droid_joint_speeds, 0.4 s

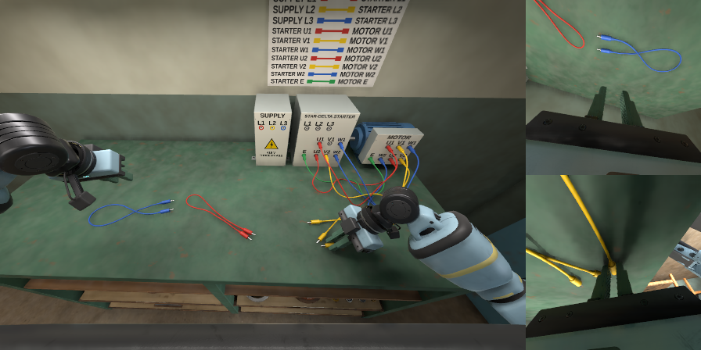R joints 45 48 -31 117 78 -86 -53, 392 -205 836, -7 49 -87, -99 -12 1, 12. L joints 94 74 -65 123 64 -83 60, 499 378 1008, 49 9 -87, -21 98 -1, 25. Torso joints 436. Base. Head 0 46. Camera 178 0 1348, 70 0 -72, 0 -100 0

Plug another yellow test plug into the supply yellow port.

[0.02, 0.00, 0.00, 0.01, 0.01, -0.02, 0.02, 1.00, 0.00, 0.00, 0.00, 0.00, 0.00, 0.00, 0.00, 0.77, 0.000, 0.000, 0.000, 0.000, 0.00, 0.00]
